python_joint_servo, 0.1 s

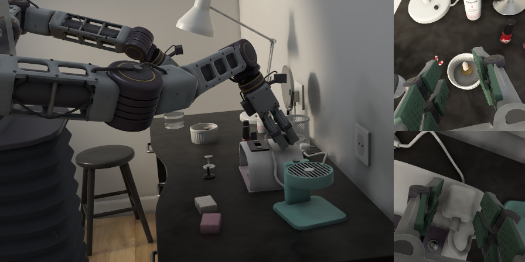R joints 73 -11 -75 48 -137 76 57, 725 165 125, 46 1 -89, 2 -100 0, 53. L joints 60 102 -74 122 48 -52 -112, 524 571 171, 60 31 -74, 46 -89 0, 45. Torso joints 305. Camera 412 -1178 547, 7 96 -28, 99 -9 -7
right.servo_j([1.281, -0.197, -1.302, 0.829, -2.399, 1.329, 0.998])
right.gripper.move(0.053)
left.servo_j([1.047, 1.772, -1.291, 2.124, 0.831, -0.907, -1.963])
left.gripper.move(0.045)
torso.move(0.305)

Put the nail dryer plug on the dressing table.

right.servo_j([1.278, -0.190, -1.304, 0.840, -2.404, 1.324, 1.004])
right.gripper.move(0.013)
